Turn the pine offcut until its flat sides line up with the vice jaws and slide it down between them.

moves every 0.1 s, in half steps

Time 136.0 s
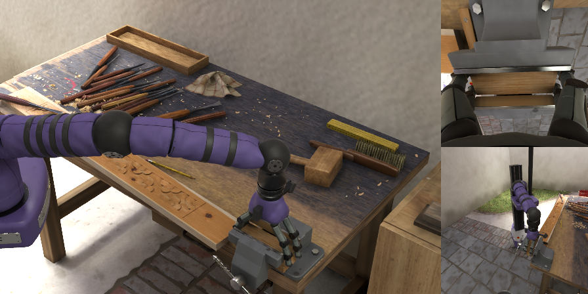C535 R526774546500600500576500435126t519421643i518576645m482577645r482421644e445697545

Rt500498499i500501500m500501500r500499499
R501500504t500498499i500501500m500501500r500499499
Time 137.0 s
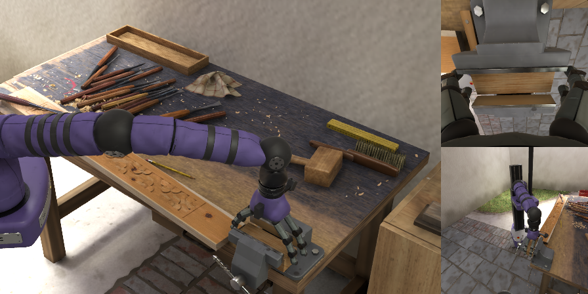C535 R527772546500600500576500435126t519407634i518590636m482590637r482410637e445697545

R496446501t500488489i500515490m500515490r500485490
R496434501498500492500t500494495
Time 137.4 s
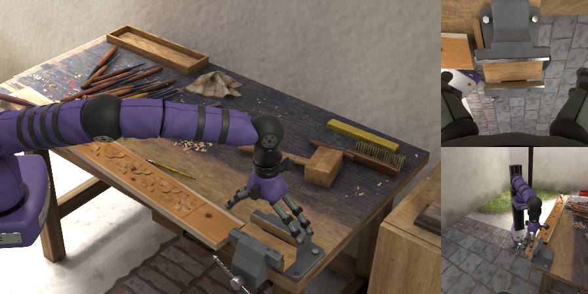C535 R527758547509600498576492435126t519399627i518602629m482601629r482399630e440686544

R489450498494502466500
R486460501494500465500
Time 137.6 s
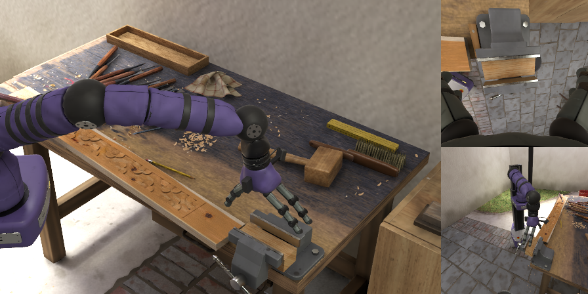C535 R526753547522597496573480435126t519399627i518602629m482601629r482399630e433676540

R482464502494500465500e431416494
R476466504494500465500e432420506
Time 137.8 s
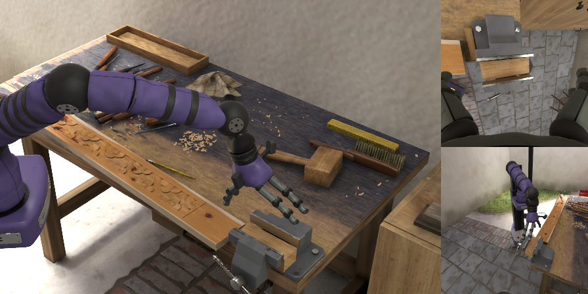C535 R524749547536593493570468436126t519399627i518602629m482601629r482399630e425667540

R473470507494498465500e434424516
R468472506494498465500
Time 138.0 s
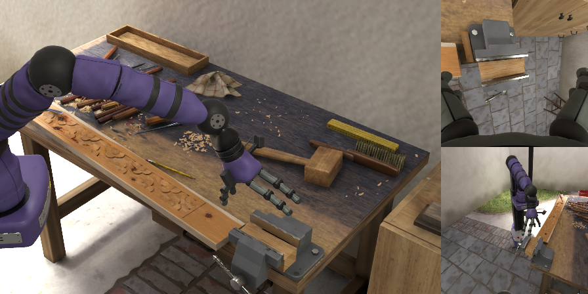C535 R521746547548587490565457437126t519399627i518601629m482601629r482399630e418658541

R466474506496500466500
R472482511495500470500
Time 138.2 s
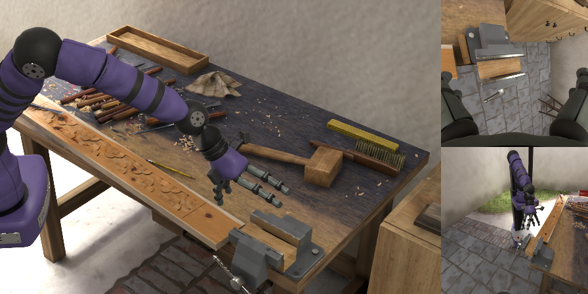C535 R518743547556582489560450437126t519399627i518601629m482601629r482399630e411651546

R476486512496498474500
R478492511498498482500
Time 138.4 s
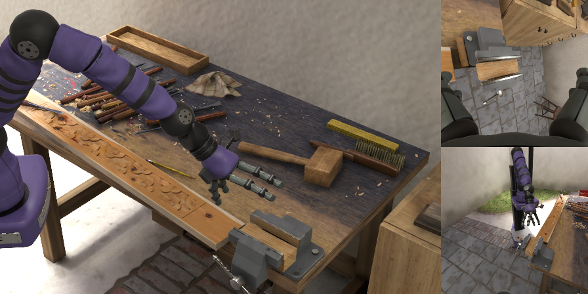C535 R515742548566574488554442439126t519399627i518601629m482601629r482399630e408646554

R479500507498500490500e499480597
R482494502499500494500e500486601
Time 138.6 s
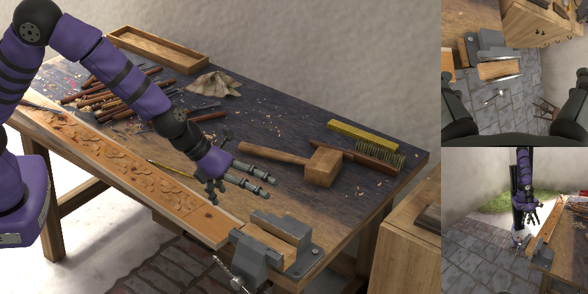C535 R513742549568572488553440440126t519399627i518601629m482601629r482399630e408643565

R486484501501502494500e493490572
R489486497e493494532
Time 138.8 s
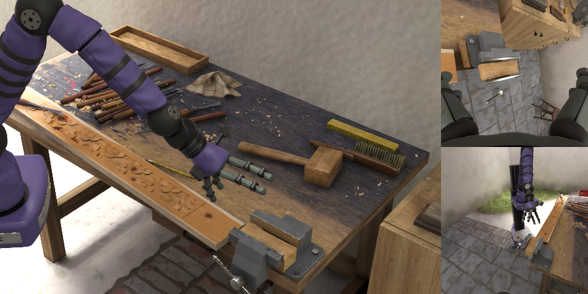C535 R512740550570571488551439439126t519399627i518601629m482601629r482399630e407642573

Re496498509
R499500496
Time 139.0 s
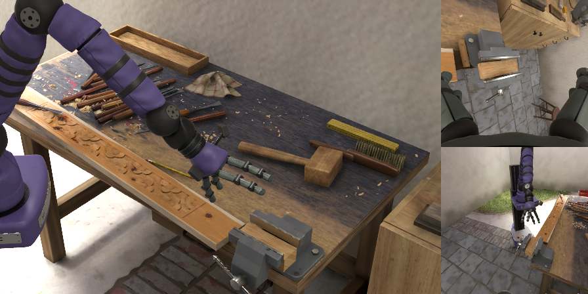C535 R512739549570571488551439439126t519399627i518601629m482601629r482399630e407642575

hold
hold
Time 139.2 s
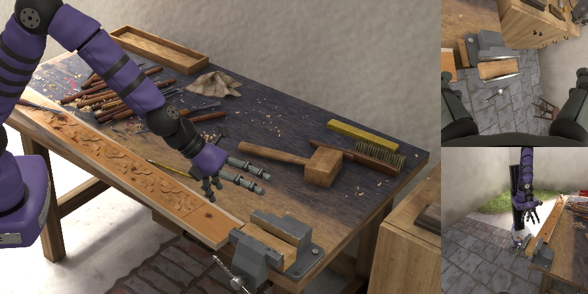C535 R512739549570571488551439439126t519399627i518601629m482601629r482399630e407642575

hold
hold
